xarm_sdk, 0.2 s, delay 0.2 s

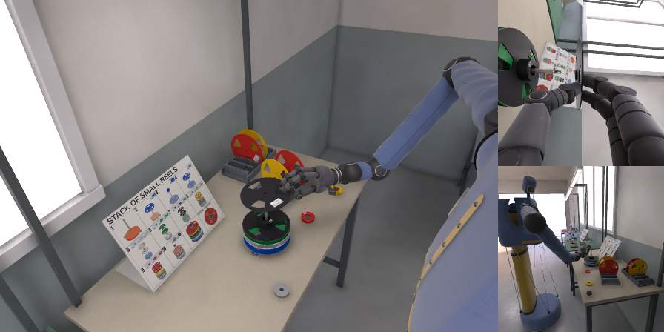R 647 -295 227, 64 77 4, -3 -3 100, 0, tips 0 -9 176, 15 9 177, -15 9 178. Base. Camera 208 611 1040, 45 -68 -58, -85 -52 -4
arm.set_servo_cartesian([647.1, -294.6, 227.0, 87.6, 0.5, 140.5])
arm.set_gripper_position(0)
arm.move_thumb(0.0, -9.3, 175.6)
arm.move_index(15.2, 9.0, 177.2)
arm.move_middle(-15.2, 9.1, 177.6)
base.move(0.0, 0.0, 0.0)

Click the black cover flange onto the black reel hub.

arm.set_servo_cartesian([643.8, -289.0, 204.8, 86.1, -0.1, 140.5])
arm.move_thumb(0.0, 18.1, 159.6)
arm.move_index(15.2, -11.4, 167.1)
arm.move_middle(-15.2, -13.3, 166.0)
